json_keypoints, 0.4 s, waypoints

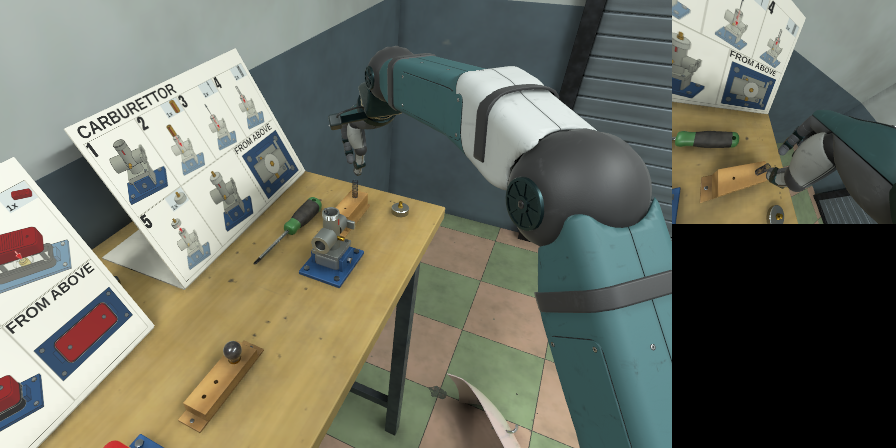R 770 54 123, 4 0 -100, 100 6 4, 13, tips 15 27 124, 15 67 125, 7 43 74. Base. Camera 50 264 549, 77 -19 -60, -24 -97 -1
{"arm": {"points": [765.5, 54.3, 243.2, 753.5, 53.2, 122.6, 786.4, 55.1, 123.8], "thumb": [15.0, 27.0, 124.3], "index": [14.9, 66.8, 125.3], "middle": [6.5, 43.2, 74.2]}, "base": [0.0, 0.0, 0.000]}

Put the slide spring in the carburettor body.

{"arm": {"points": [773.0, 48.3, 222.9, 761.8, 48.0, 102.3, 794.4, 49.5, 103.7], "thumb": [14.6, 26.5, 124.8], "index": [14.8, 66.7, 125.1], "middle": [6.5, 43.2, 73.7]}}
